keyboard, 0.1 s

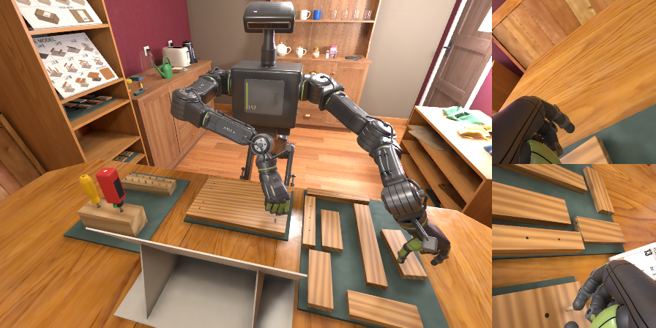R 89 558 565, -14 99 5, 52 12 -85, 5, tips 18 33 107, 18 62 108, 7 43 74, -10 40 66, -21 39 59. L 449 556 376, 0 100 1, -100 0 8, 45, tips 15 -5 124, 15 -88 126, 6 -43 75, -9 -40 66, -22 -39 60. Base. Camera 1397, 0 56 83, 100 0 0

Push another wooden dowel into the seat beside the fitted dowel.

L> x1
